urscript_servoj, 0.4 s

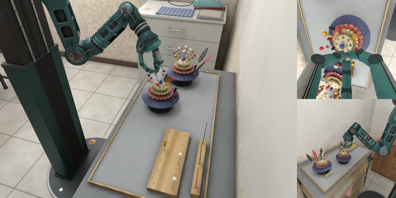R joints -27 0 131 -39 -91 -136, 423 77 201, 25 -3 -97, -84 49 -23, 7, tips 0 -11 152, 11 7 152, -10 6 152. Torso joints 792. Base. Camera 638 -674 675, -24 74 -63, 95 30 -1
servoj([-0.4793, -0.0042, 2.2838, -0.6863, -1.5834, -2.3796])
rq_move(243)
set_thumb([0.000, -0.011, 0.152])
set_index([0.011, 0.007, 0.152])
set_middle([-0.010, 0.006, 0.152])
set_torso([0.792])
set_base([0.000, 0.000, 0.0000])

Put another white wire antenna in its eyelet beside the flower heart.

servoj([-0.4784, -0.0085, 2.2783, -0.6860, -1.5753, -2.3743])
rq_move(233)
set_thumb([0.000, -0.013, 0.152])
set_index([0.014, 0.008, 0.152])
set_middle([-0.012, 0.008, 0.152])
set_base([0.000, 0.000, 0.0001])
